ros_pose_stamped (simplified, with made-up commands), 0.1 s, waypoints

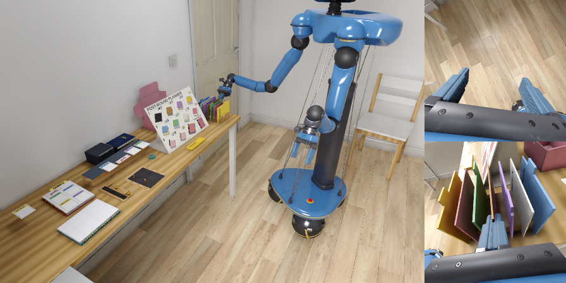R 554 -456 100, 66 54 -53, 63 -78 0, 2. L 444 457 142, 39 25 -89, 10 -97 -23, 94. Base. Camera 1151 1416 919, -24 -83 -51, -95 29 -4
right_pose: {position: {x: 0.5538, y: -0.4563, z: 0.0996}, orientation: {x: -0.825, y: -0.292, z: -0.456, w: 0.163}}
right_gripper: {position: 0.0019}
left_pose: {position: {x: 0.4439, y: 0.4568, z: 0.1420}, orientation: {x: -0.971, y: -0.024, z: -0.202, w: 0.124}}
left_gripper: {position: 0.0940}
base: {forward: 0.0000, left: 0.0000, turn_left: 0.000}

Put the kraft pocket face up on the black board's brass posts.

right_pose: {position: {x: 0.5540, y: -0.4564, z: 0.1205}, orientation: {x: -0.825, y: -0.292, z: -0.456, w: 0.162}}
right_gripper: {position: 0.0000}
left_pose: {position: {x: 0.4438, y: 0.4569, z: 0.1423}, orientation: {x: -0.971, y: -0.024, z: -0.202, w: 0.124}}
base: {forward: 0.0002, left: 0.0003, turn_left: -0.001}
